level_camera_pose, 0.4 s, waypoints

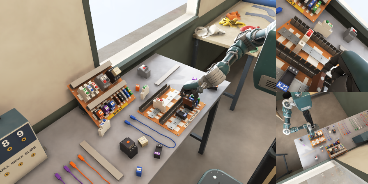R 249 790 850, 0 100 1, -76 0 65, 32, tips 15 15 124, 16 79 126, 7 45 63, -10 41 57, -22 41 51. Base. Camera 883, -2 65 76, 100 3 0
R562698462500600501424500565032t500500500i500500500m500500500r500500500l500500500 B500500500

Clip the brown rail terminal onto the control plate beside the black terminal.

R562707462500600500423500564016t501517498i501483498
